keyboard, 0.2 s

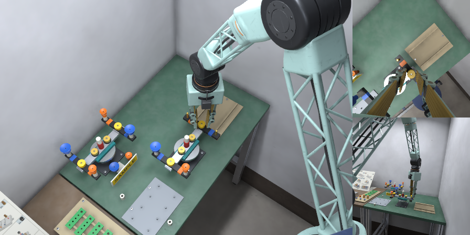R 82 1176 751, 0 100 -1, 100 1 7, 36. Base. Camera 1312, -1 84 55, 100 1 0

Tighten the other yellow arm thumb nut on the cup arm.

> x15
